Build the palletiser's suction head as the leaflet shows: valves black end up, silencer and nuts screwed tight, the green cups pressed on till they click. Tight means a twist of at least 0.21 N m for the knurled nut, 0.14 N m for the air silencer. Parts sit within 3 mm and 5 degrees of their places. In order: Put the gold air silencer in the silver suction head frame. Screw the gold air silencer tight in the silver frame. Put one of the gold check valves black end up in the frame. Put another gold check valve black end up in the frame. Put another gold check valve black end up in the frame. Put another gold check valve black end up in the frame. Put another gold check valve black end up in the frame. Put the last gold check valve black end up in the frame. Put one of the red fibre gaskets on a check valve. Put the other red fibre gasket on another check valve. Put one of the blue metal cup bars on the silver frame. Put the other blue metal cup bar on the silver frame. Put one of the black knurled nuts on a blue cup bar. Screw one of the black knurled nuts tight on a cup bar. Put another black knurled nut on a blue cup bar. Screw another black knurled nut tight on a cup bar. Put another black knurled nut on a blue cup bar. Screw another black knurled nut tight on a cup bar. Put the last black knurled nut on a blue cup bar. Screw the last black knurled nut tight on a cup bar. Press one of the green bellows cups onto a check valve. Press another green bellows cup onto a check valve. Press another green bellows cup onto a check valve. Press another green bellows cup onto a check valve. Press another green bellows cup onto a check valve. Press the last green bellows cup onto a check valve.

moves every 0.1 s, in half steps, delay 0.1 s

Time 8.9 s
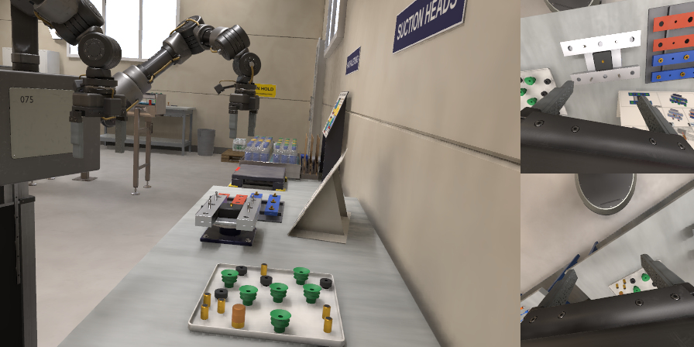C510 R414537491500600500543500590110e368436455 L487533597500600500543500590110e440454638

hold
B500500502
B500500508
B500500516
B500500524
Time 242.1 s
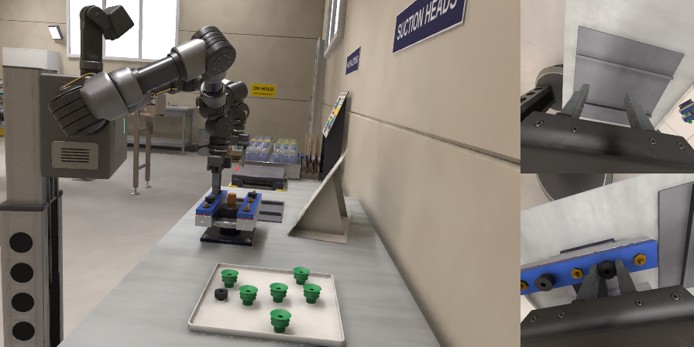C510 R468582609501600501527499596029e467474557 L476572700500600500600500492061e422487721

R501500497500622500500
R501500497500624500500
R499500498501622502500
R499500498501622502500e514522491
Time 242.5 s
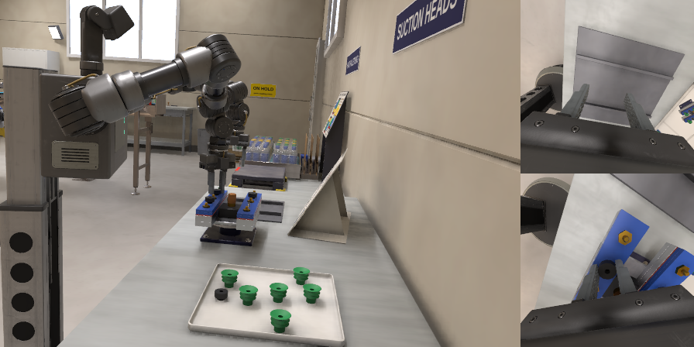C510 R468582609501600500591499541029e470480555 L476572700500600500600500492061e422487721

R499500498500622500500
R499500498500624500500
R499500496501622502500
R499500496501622502500
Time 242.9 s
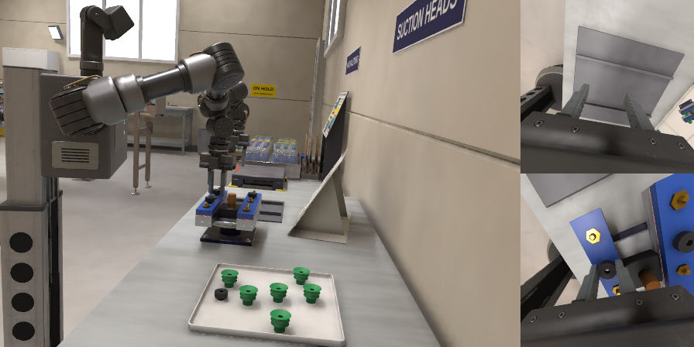C510 R468582609500600500590499456029e473485554 L476572700500600500600500492061e422487721

R499500496500622500500
R499500498501622502500e510520492
R497500499501624502500
R497500499500624500500e503506497
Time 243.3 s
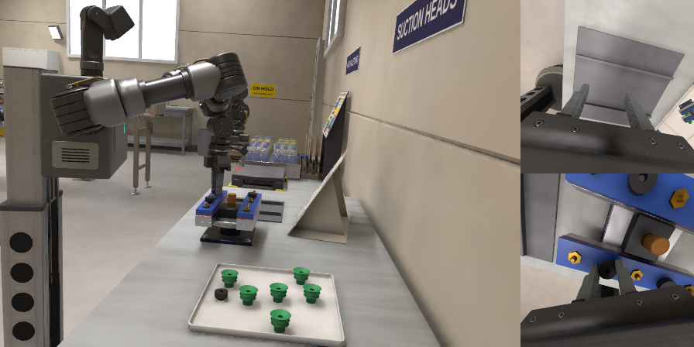C510 R468582609500600500524500403029e475490552 L476572700500600500600500492061e422487721

R497500499500622500500
R497500499500622500500e501502497
R497500499500624500500e499496498
R497500499500622500500
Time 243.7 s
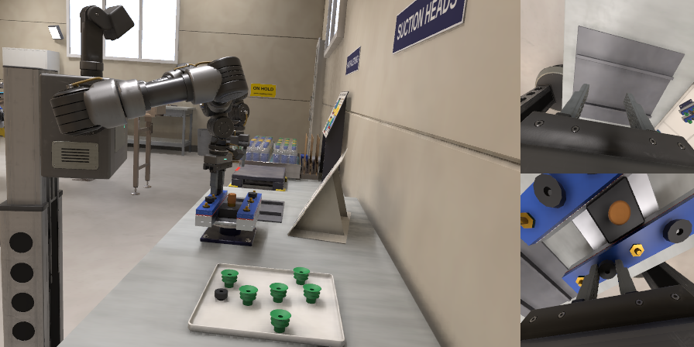C510 R468582609500600500440500420029e476490552 L476572700500600500600500492061e422487721

R497500499500622500500e501500497
R498500501500622500500e500498500
R498500501500618500500e500498500
R500500500500592500500e498494501
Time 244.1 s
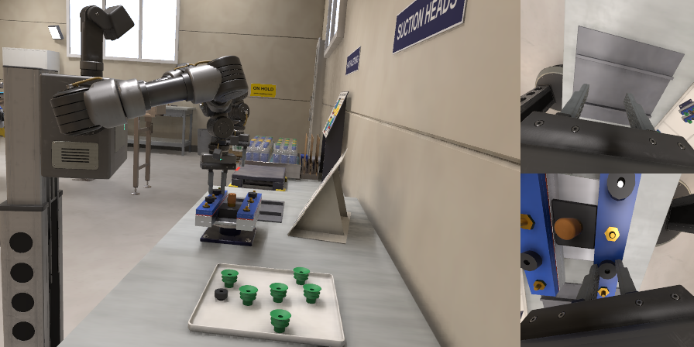C510 R468582609500600500400500494029e476490552 L476572699500600500600500492061e422487721

R500500500500558500500
R500500500500530500500
R500500500502514499500
hold
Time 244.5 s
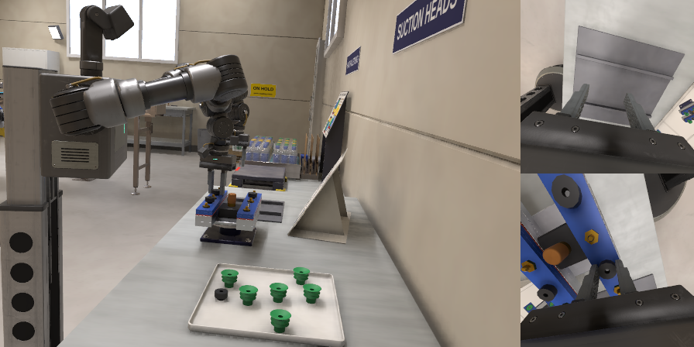C510 R468582609500600500404500529029e476490552 L476572700500600500600500492061e422487721

R500500500500504500500
hold
hold
R500500500500502500511
hold
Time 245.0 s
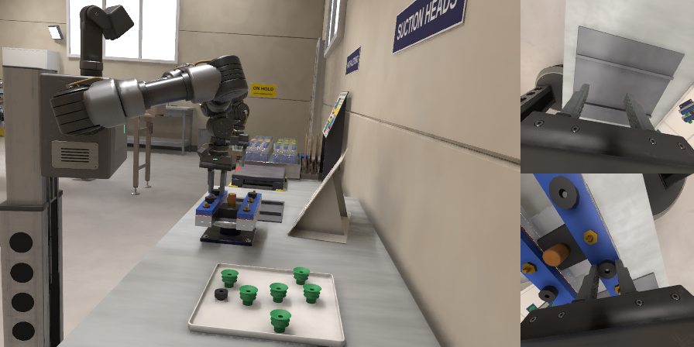C510 R468582609500600500405500530029e476490552 L476572700500600500600500492061e422487721

hold
hold
R499490498500500500500
R500472494500498500500
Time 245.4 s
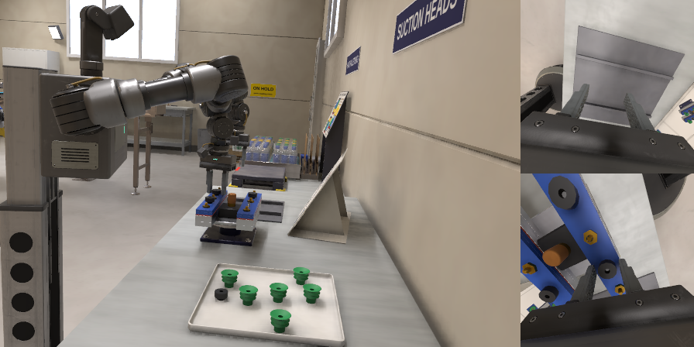C510 R468582609500600500405500531040e476490552 L476572700500600500600500492061e422487721

R501458474500488500500
R507458442500470500500e503456442
R512470409500452500500e507460413
R515486382500440500500e510470390
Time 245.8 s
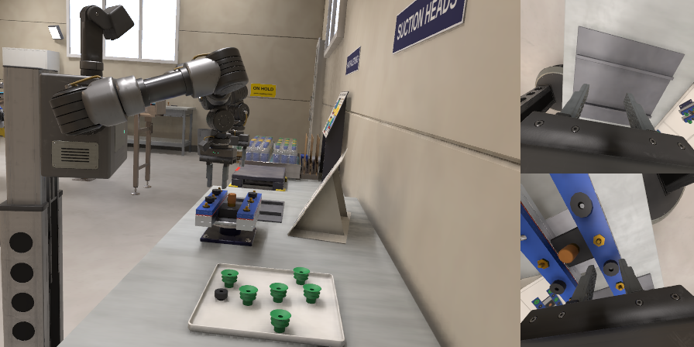C510 R469574601500600500401500516040e476482541 L476572700500600500600500492061e422487721

R516500371500432500500
R517508369498430501500
R516516371498432501500
R516522371498432501500
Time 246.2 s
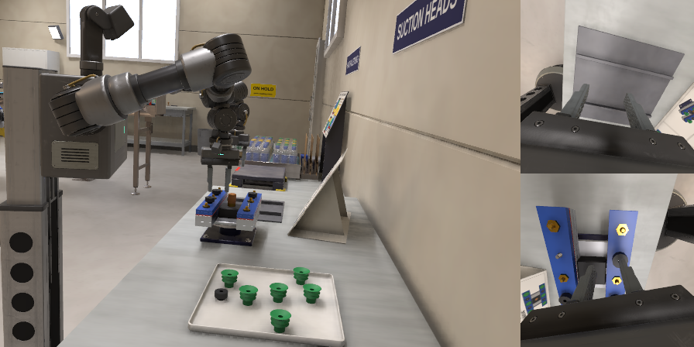C510 R473575575500600500405500469040e478481515 L476572699500600500600500492061e422487721

R516526371500432500500e485512380
R516530371500432500500
R516532373500434500500
R515534374498434501500
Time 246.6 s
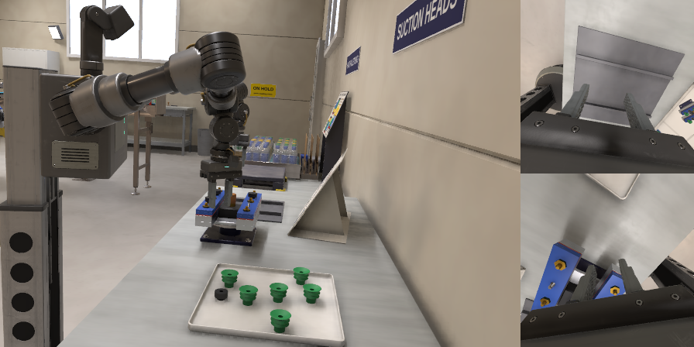C510 R476580548500600501430500428040e474485489 L476572699500600500600500492061e422487721

R516534373497432499500
R516534373499432498500e449530393
R516532373499432498500
R516532371497432499500
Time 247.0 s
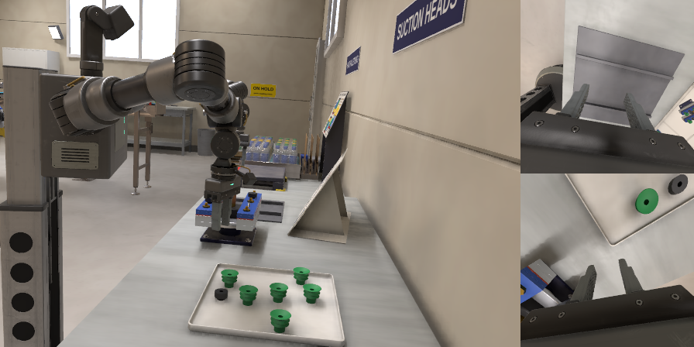C510 R480587522500600500471500404040e464492466 L476572700500600500600500492061e422487721

R515532374497432499500
R515532376500432500500
R514530385500438500500e438544433
R512526398499446498500
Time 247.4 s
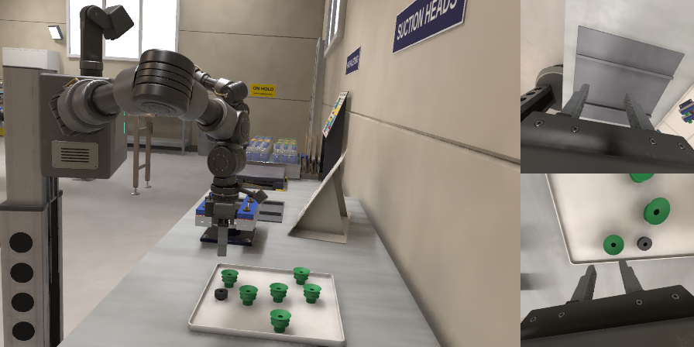C510 R484594496499600500519501402040e451500449 L476572699500600500600500492061e422487721

R509520423497458499500
R508512450497472499500
R504506475500484500500
R503502490500494500500
